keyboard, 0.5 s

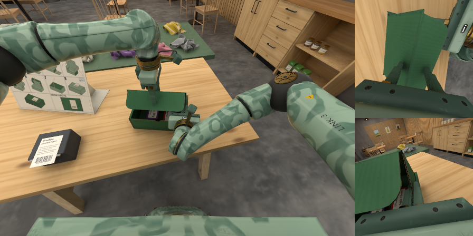R 33 414 361, 7 29 95, 100 2 -8, 2. L -82 334 360, 1 100 2, -6 2 -100, 55. Base. Head 0 53. Camera 528, 0 80 60, 100 0 0

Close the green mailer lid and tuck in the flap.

R> f2 x2 L> d1 r7 w1 i1 x1
